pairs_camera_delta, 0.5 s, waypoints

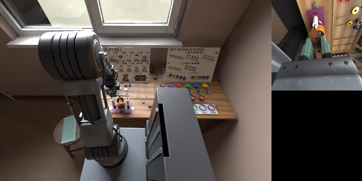R -141 18 734, 0 58 82, 1 -82 58, 23. Base. Head -89 54. Camera 1547, 0 -58 -81

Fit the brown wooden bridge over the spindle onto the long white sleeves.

position x=+0 y=+8 z=+11 rotation rx=+0.1 ry=-0.3 rz=-0.4 grip=-10 | base forward=+0 left=+0 turn_left=+0.0
